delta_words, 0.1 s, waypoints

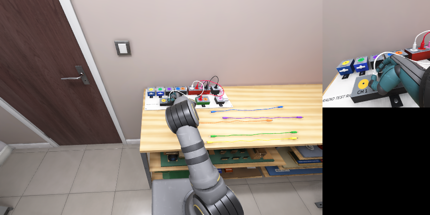R 48 598 646, -74 58 34, 40 -2 92, 0, tips 16 29 90, 15 46 92, 6 37 53. Base. Camera 646, 0 73 68, 100 0 0

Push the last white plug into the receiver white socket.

R right 1 down 7 tipaway 0 close 1t502523485i506478482m500499501 B500500500
